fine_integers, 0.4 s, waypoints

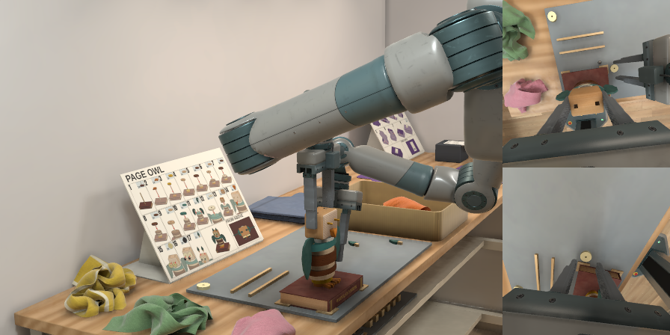R 560 -193 65, -1 28 -96, -99 -12 -3, 48. L 512 -67 195, -1 0 -100, 4 -100 0, 72. Base. Camera -331 1461 680, 55 -81 -20, -83 -55 -3
56016,-19335,6458,-21863,19352,2855,4779,51171,-6670,19471,31392,568,-91,7175,0,0,0

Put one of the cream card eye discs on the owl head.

56294,-18840,6432,-20979,20138,3364,4779,51156,-6673,19475,31394,568,-89,6145,-2,3,3
